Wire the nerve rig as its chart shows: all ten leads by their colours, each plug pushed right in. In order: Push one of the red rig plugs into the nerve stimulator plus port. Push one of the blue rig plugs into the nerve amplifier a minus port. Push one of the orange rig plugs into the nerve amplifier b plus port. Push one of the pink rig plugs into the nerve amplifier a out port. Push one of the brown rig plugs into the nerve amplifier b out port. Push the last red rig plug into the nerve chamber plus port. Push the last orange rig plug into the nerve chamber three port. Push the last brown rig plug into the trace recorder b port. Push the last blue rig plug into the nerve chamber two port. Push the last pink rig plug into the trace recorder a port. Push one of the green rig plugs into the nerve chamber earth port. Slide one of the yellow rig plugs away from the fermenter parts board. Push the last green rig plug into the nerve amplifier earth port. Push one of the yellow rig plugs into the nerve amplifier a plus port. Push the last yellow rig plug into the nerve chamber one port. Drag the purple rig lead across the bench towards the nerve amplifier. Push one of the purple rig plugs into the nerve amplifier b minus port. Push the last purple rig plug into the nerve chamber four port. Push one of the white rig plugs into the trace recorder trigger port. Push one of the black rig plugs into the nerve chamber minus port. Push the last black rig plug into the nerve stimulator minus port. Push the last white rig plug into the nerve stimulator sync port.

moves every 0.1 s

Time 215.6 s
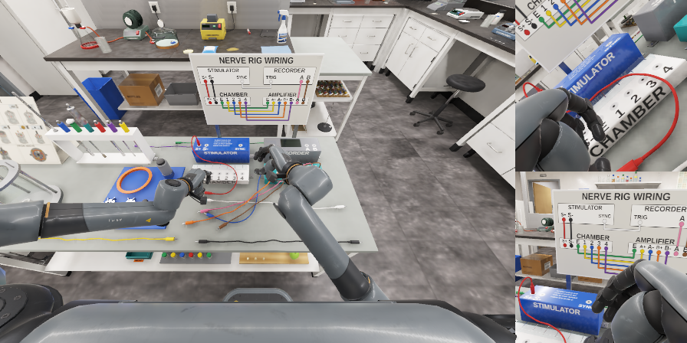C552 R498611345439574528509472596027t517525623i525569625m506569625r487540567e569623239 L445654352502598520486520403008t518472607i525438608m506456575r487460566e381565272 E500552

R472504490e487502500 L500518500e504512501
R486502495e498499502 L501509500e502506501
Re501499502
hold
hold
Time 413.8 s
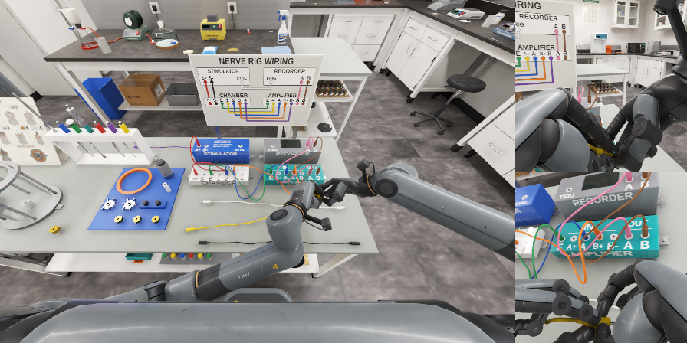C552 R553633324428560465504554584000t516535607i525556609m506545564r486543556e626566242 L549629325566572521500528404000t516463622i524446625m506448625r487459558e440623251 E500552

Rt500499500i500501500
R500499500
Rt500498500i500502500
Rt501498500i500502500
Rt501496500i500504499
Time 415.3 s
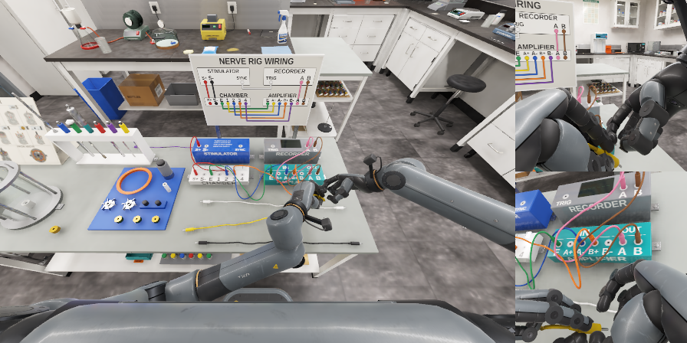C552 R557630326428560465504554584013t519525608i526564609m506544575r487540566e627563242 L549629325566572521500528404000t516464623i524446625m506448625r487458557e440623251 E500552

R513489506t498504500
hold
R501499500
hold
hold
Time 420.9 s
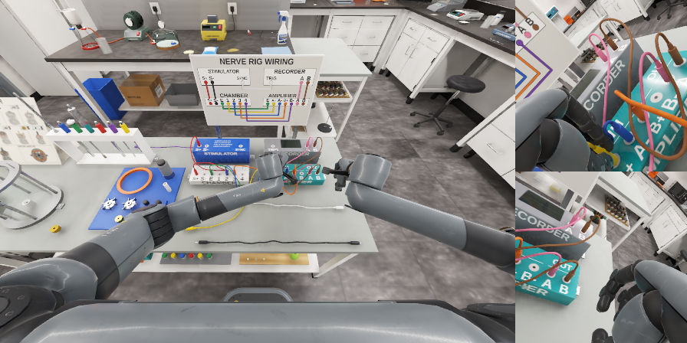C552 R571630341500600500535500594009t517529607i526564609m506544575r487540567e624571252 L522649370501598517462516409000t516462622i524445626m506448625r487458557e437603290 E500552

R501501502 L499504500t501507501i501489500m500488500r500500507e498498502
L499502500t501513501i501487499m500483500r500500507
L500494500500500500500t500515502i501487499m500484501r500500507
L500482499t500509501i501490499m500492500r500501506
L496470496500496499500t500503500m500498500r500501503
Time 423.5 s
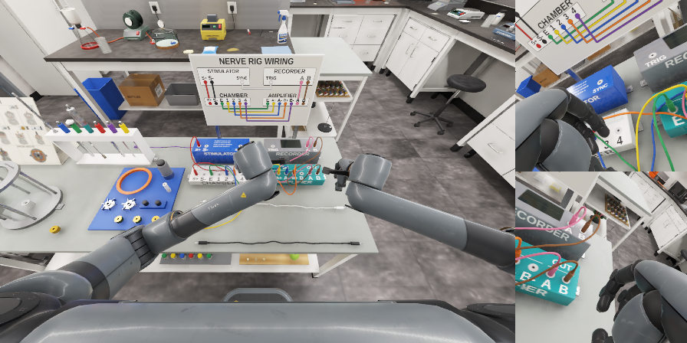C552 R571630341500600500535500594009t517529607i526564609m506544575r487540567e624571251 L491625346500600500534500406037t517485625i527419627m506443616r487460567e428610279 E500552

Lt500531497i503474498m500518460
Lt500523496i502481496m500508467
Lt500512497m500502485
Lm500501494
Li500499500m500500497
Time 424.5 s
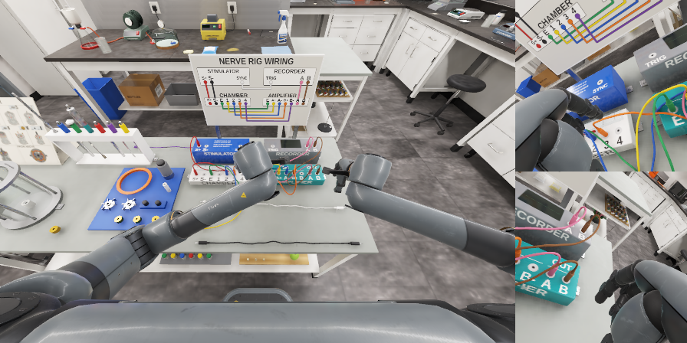C552 R571630341500600500535500594036t516514620i527583624m506550600r487540567e624571251 L491625346500600500534500406071t517513622i529395624m506456575r487460567e428610279 E500552

Rt501474502i502523499m500552524
Rm500536506
Rt500493499m500517500
Rt500497499
hold
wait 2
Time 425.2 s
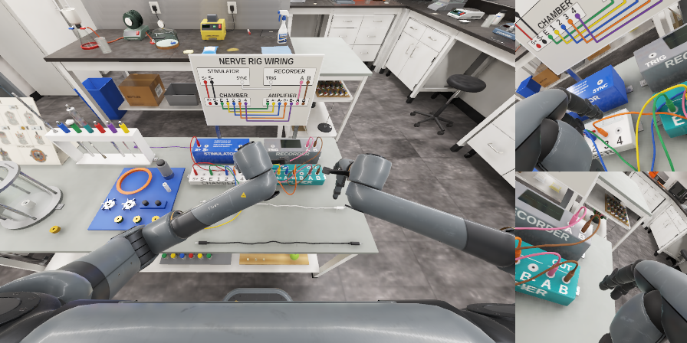C552 R571630341500600500535500594096t517487622i529606623m506607625r487540567e624571251 L491625346500600500534500406071t517513622i529395624m506456575r487460567e427610279 E500552

R490498499502499502500t500507502i500495502m500498500 L493503495500499500500t500499501i500501501
R478496500503497504500t500514502i499488502m500493500 L484507490500498500500t500493502i499507501
R465493503504496507500t500517501i498484501m500488500e494514508 L474510485500497500500t500489501i499511501
R455491507506495509500t500513500m500488500e491518513 L468513481500497500500t500486500i499510500
R452490508507494509500t500510500i499491499m500488500 L465515479500497500500t500487495i499508498
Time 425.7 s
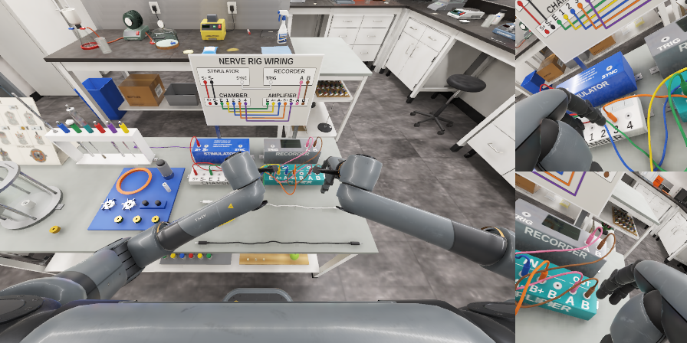C552 R557628343491599506530497595072t517504624i528590625m506595625r487540567e621577254 L482629340500600500537500407053t517501623i528407626m506456575r487460567e419612270 E500552

R452491508507494509500t500512500i499489500m500488500 L464515479500496500500t500488489i499508493
R452491506506494510500t500515500i499488500m500488500 L464514481500496500500t500488486i499512486
R452491504506494510500t500513500i499488500m500488500 L464515484500496500500t500489489i499511486e472494469
R452491502507494510500t500510500i499488500m500488500 L463516491499496500500t500489494i499510491e473490473
R451492500507494510500t500501500i500495500m500488500 L461517498499496500500t500490498i499510497
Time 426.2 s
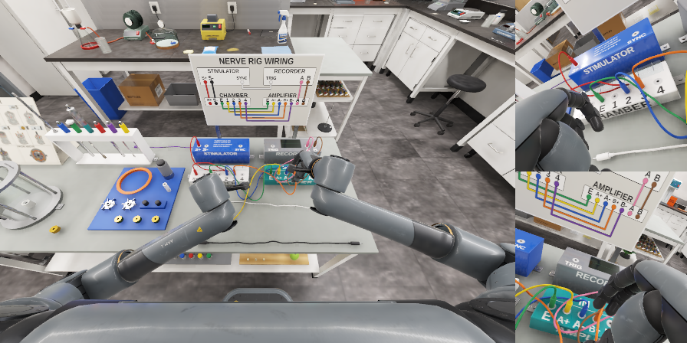C552 R533623346475596515521491597039t517521624i526575625m506578625r487540567e612590262 L464636331501600501543500410027t517483609i527423611m506456575r487460567e404610253 E500552

R451492497506494511500t500502500i500496500m500495500e481520510 L460517499500496500500t500490499i499510499
R452491494506494511500t500499500i500499500m500500499e481519509 L460517497500496501500t500498500i500501499
R453491491507494510500t500505499i500496499m500499499r500500499e479520506 L461517494500496501500t501496498i500505497m500500498r500500498
R453491488507494510500t500502500i500499500m500497500r500500501e477520503 L463517490500496500500t500503500i500504500m500500499r500500499
R454492484506495509500t500504499i500498500m500498500r500500499e478519501 L470519481500497500500t500499500i500504501
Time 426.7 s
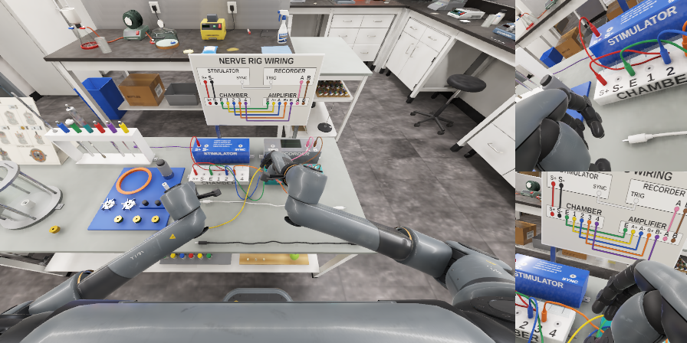C552 R503617343454586523512481597027t517525623i525568624m506570624r487540566e601601266 L441646328500600500550500413012t518474607i526434607m506456574r487460566e393604239 E500552

R456492479506495509500t501510498i500495499m500496499r500500498e478519498 L478521473500498500500t500499501i500502501m500500501r500500501
R460493473506495509500t500499500i500501500m500499500r500500501e480519493 L487524468t500497500
R465494469505495508500m500500501r500500501e483517490 L495526469501499500500t500496499i499506498m500500499r500500499
R473495472503496506500 L499523475t500499500i500500501m500500501r500499500
R482496479502498504500 L500517482t500497499i500503499m500500499r500500499
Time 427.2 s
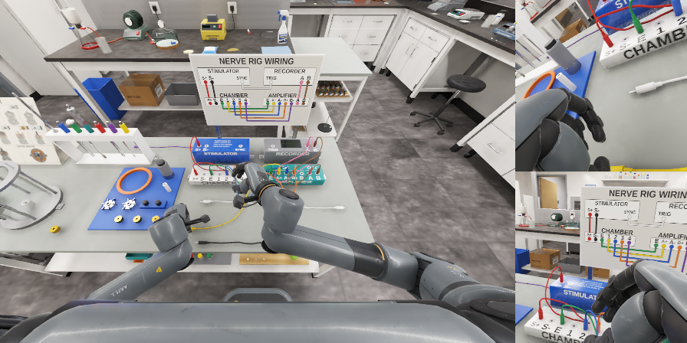C552 R482614329440576526507473596026t517526623i525569624m506568625r487540567e591610263 L434659314500600501552501414007t517471607i525439608m506456574r487460566e390598223 E500552

R491499489501499502500 L500509491t500501501i500497501m500500501r500500501
L500503497
R500500500
hold
L500500500
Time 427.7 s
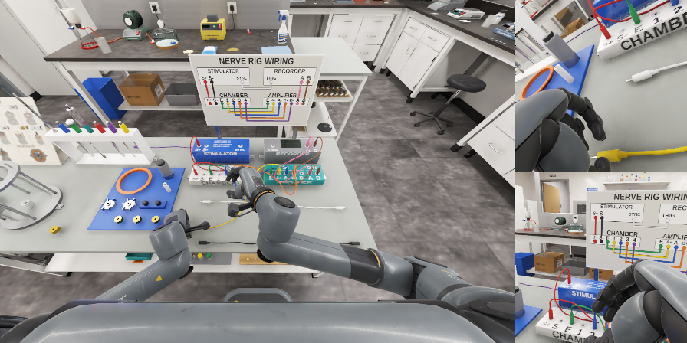C552 R480613326439575526507472596027t517525623i526569624m506568625r487540567e589611261 L434661311500600501552501414009t517472608i526436609m506456575r487460567e390598221 E500552

L499502500500503500500
L497504500500506500500
L496505500500507500500
L497505500500507500500
L498505499500505500500
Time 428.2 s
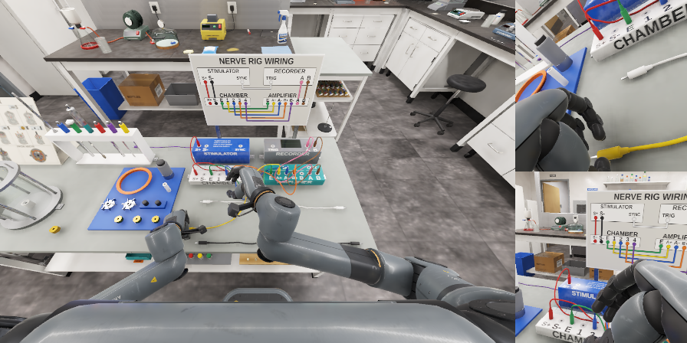C552 R480613326439575526507472596027t517525623i526569624m506568625r487540567e590611261 L433663311500600501544501410009t517472608i526436609m506456575r487460567e387595221 E500552

L500505499
L500506500500501500500
L500506501
L500506500
L501505500
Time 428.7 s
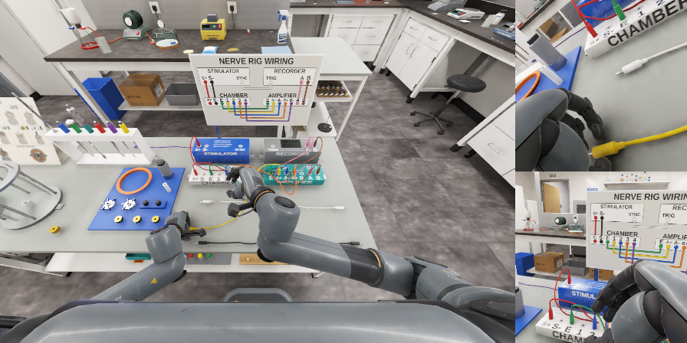C552 R480613326439575526507472596027t517525623i526569624m506568625r487540567e590611261 L433666311500600501541501409009t517472608i526436609m506456575r487460567e387595221 E500552

L500500500
hold
hold
hold
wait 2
Lt500498500i500502500
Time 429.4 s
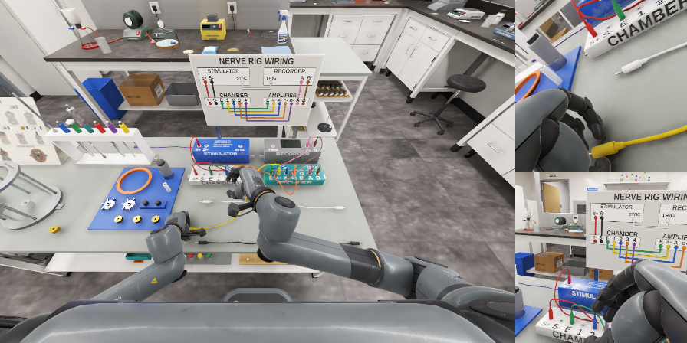C552 R480613326439575526507472596027t517525623i526569624m506568625r487540567e589611261 L433666311500600501541501409009t518472608i526436609m506456575r487460567e387595221 E500552

Lt500495500i500505500
hold
L500501500i500505500
Lt500498500i500505500
L500502499i500505500
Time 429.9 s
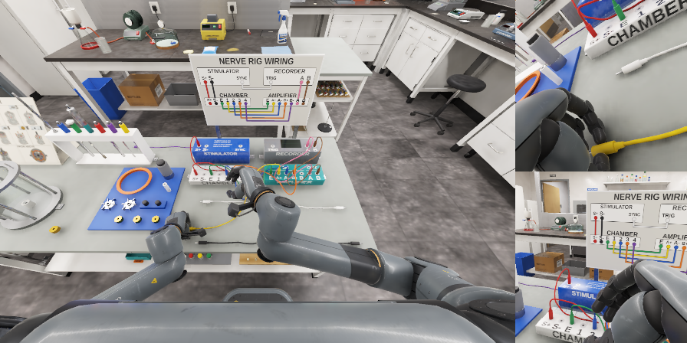C552 R480613326439575526507472596027t517525623i526569624m506568625r487540567e589611261 L433666312500600501541501409001t517467608i525443609m506456575r487460567e387595221 E500552

Lt500501499i500501499m500500499
L500502499t500499498i500502498m500500497r500500498
L500501499t501497498i500503497r500500497
Lm500500497r500500497
L500500500t501495499i500504499m500500497r500500497
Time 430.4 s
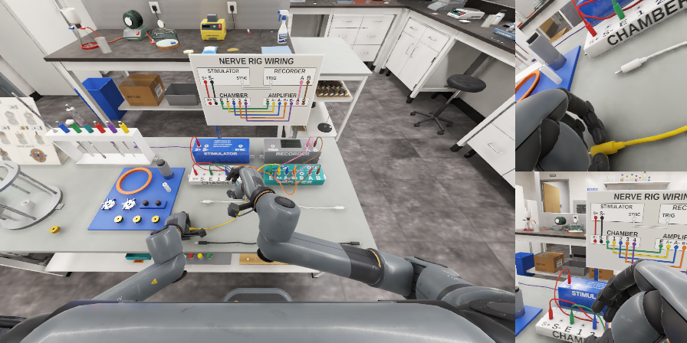C552 R480613326439575526507472596027t517525623i526569624m506568625r487540567e590611261 L433666311500600501541501409001t518467606i525444607m506456572r487460564e388595220 E500552

Lm500500497r500500497
Lm500500497r500500497
L500500501t501495498i500505498m500500497r500500497
L500494505t501492497i499508496m500500497r500500497
L500485512t501491497m500500497
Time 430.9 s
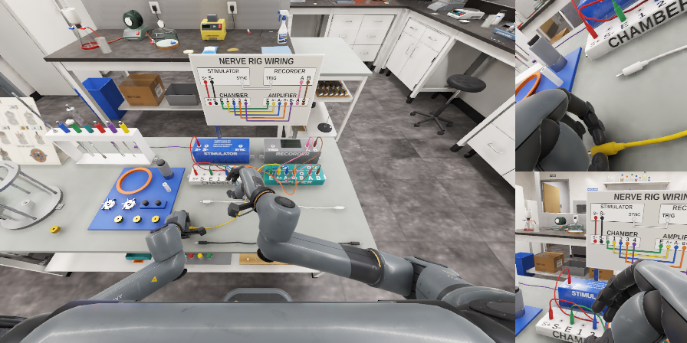C552 R480613326439575526507472596027t517525623i526569624m506568625r487540567e590611261 L433665313500600501541501409000t517466607i525445608m506456567r487460559e388595221 E500552

L502475524499500499500t501490496i499508496m500500497r500499498
L504468533498501497500t502490496i499509496
L509467531496502492500m500499498r500499499e495499528
L515471522494503487500i499509495r500499499e494495523
L519477510493504484500
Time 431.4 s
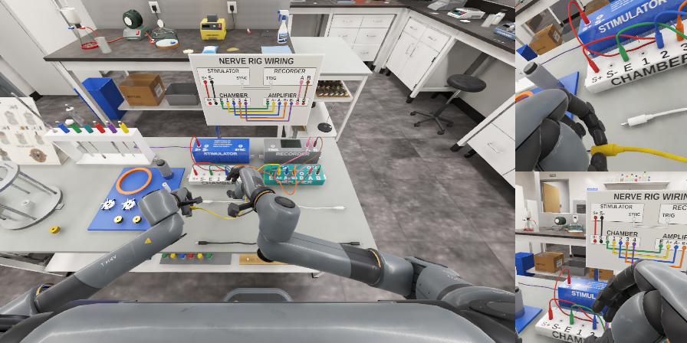C552 R480613326439575526507472596027t517525623i526569624m506568625r487540567e589611261 L437650325511599495538491408000t516465607i525445609m506455564r487458557e386595232 E500552

L520481501492504483500
L520485495492504483500
L520487493492504483500
L519488492492504483500
L520488493492504483500
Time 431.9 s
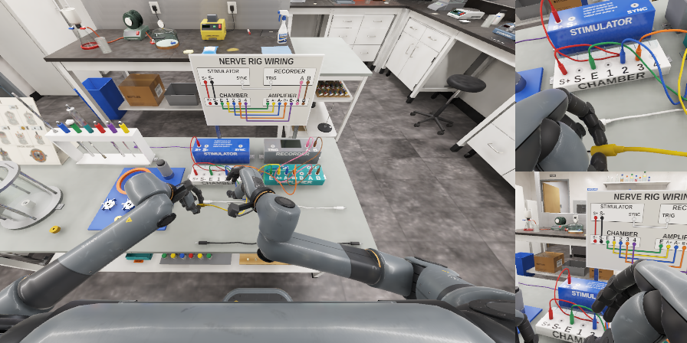C552 R480613326439575526507472596027t517525623i526569624m506568625r487540567e589611261 L449642323540589479524467409000t516465607i525445609m506455563r487458557e384593234 E500552

L520489500492503483500
R500500500 L520488508492503483500
R498503504 L520488512493504483500
R494507509 L520489513493504483500
R489512504 L517491511493503486500
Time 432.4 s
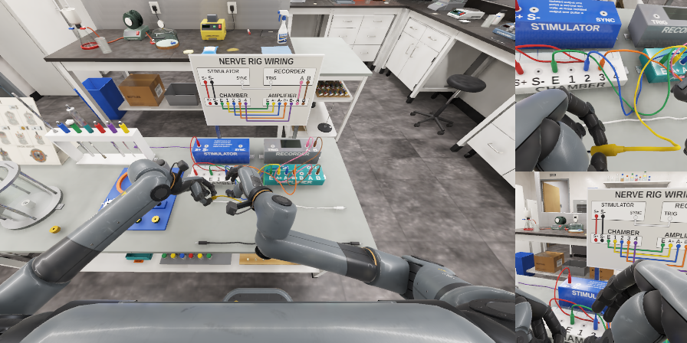C552 R479615328439575526507472596027t517525623i526569624m506568625r487540567e588612262 L461635326564568464505450414000t516465607i525445609m506455563r487458557e387596242 E500552

R485516496 L512493508495502490500
R485516493 L507496504498501494500
R487513496
R493508499
R498504500 L500500500500500500500
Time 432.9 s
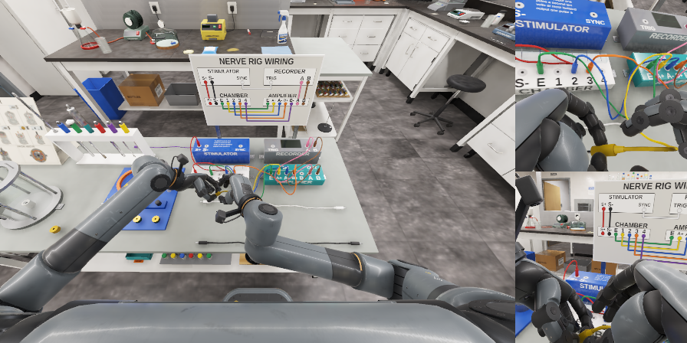C552 R472622327439575526507472596027t517525623i526569624m506568625r487540567e583615261 L465633328569560460498446416000t516465607i525445609m506455563r487458557e389598245 E500552

L500500500
R500500500
Lt504491496r500499500
R497503500
R493508500501501499500e494502502
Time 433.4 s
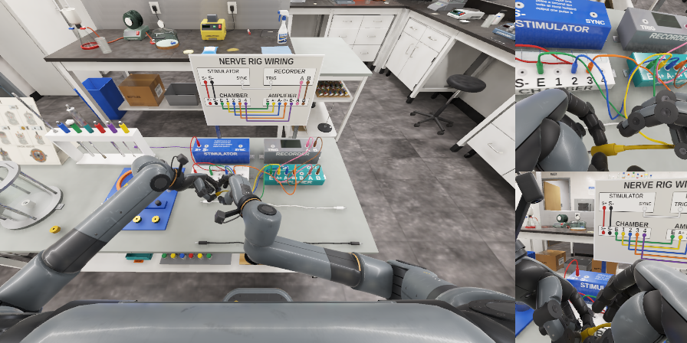C552 R472623327439575526507472596027t517525623i526569624m506568625r487540567e582615261 L464633328569560460498446416000t517466607i525445609m506455563r486457557e389598245 E500552

R491511500e491503502
R491511501501501499500e491504501
R493508500e494502500
Re498501500
hold
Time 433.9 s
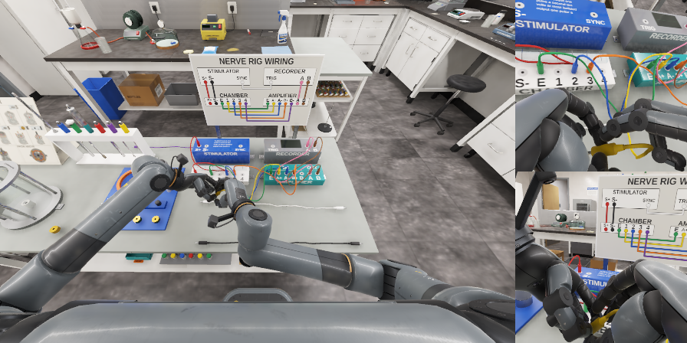C552 R468627327440575528508471595027t517525623i526569624m506568625r487540566e579616261 L464633328569560460498446416000t517466607i525445609m506455563r486457557e389598245 E500552

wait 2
Rr500500501
Rt500505500i500496500m500495500
hold
Ri500495500m500494500
Rt500503500i500495500m500494500
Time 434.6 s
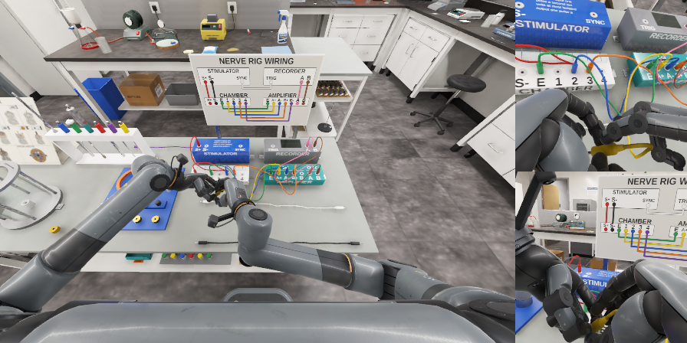C552 R468627327440575528508471595018t517529623i525565625m506563625r487540567e579616261 L464633328569560460498446416000t517466607i525445609m506455563r486457557e389598245 E500552

Rt500503500i500495500m500494500
Rt500504500i500495500m500494500
Rt500504500i500495500m500499499
Rt500505500i500499500m500500499
Rt500505500
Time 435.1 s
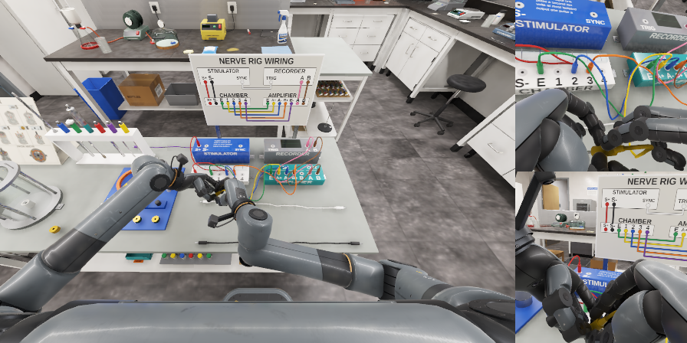C552 R468627327440575528508471595011t517532624i525560625m506559625r487540567e579616261 L464633328569560460498446416000t517465607i525445609m506455563r486457557e389598245 E500552

Rt500506500
Rt500507500
R500500501t500508499
Rt501509499
Rt501510499i500499500
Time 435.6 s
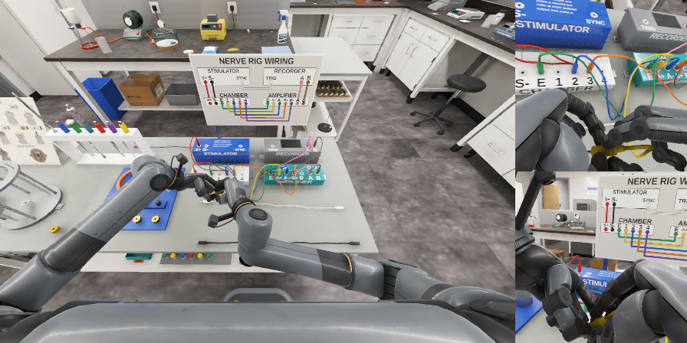C552 R468627327440575527507471595007t516537625i525561625m506559625r487540567e579616261 L464633328569560460498446416000t516465607i525445609m506455563r486457557e389598245 E500552

Rt501509499
Rt502513496i499493498m500495498r500500499
Rt504524490i499486495m500488495r500500497
Rt506533483i498481493m500484492
Rt506532484r500500497
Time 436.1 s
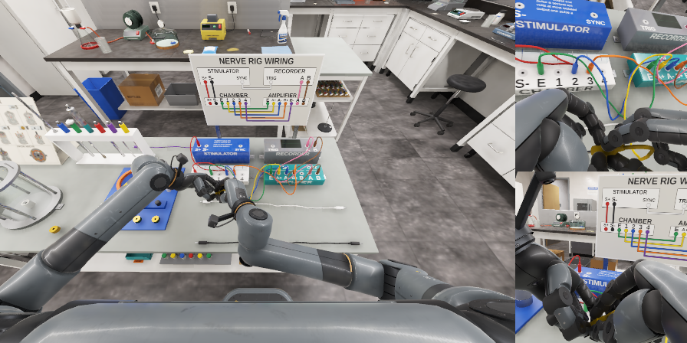C552 R468627327440575527507471595000t515541624i525560625m506556624r487540565e579616261 L464633328569560460498446416000t516465607i525445609m506455563r486457557e389598245 E500552

Rm500487494r500500497 Lt504491497i499510494
Rm500488494r500500497 Lt503492497i499509495
Rr500500497 Lt502497499i500504498
Lt500501500i500499500
Rr500500497 L500500499
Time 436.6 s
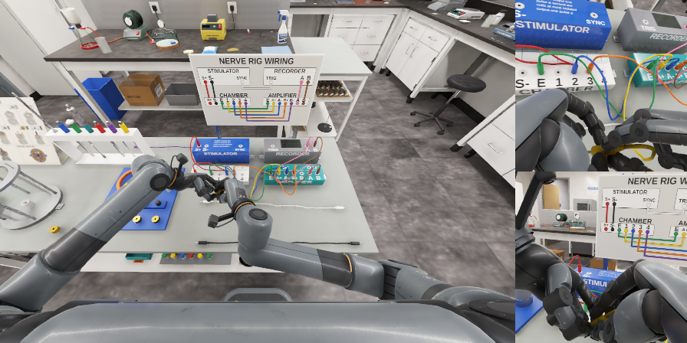C552 R468627327440575527507471595000t515542624i525560625m506555624r487540560e579616261 L464633328569560460498446416000t516466607i525444609m506455563r486457557e389598245 E500552

Lt500502500i500499500
Lt500503500i500499500
Rr500501498 Lt500505500i500496499m500500501
Lt501507501i501493499m500501505r500502504
Rt505525488i499485494m500490495r500501499 Lt501507501i501493499m500502507r500503506
